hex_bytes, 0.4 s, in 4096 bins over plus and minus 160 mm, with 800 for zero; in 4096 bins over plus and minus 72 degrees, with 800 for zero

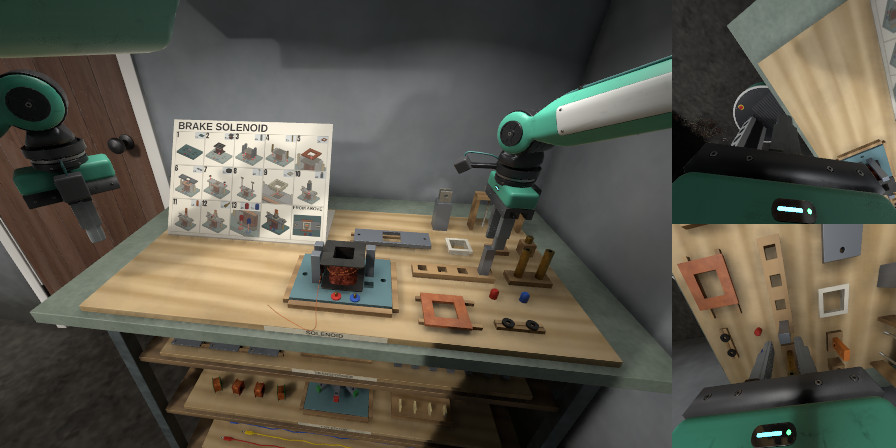R 317 330 509, 0 100 0, 13 0 99, 30. L -400 271 432, 0 100 1, 75 -1 66, 0. Base. Camera 448, 0 50 86, 100 0 0

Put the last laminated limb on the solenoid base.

80581B97A8007F37F2B96800800800800800800FFF800800800
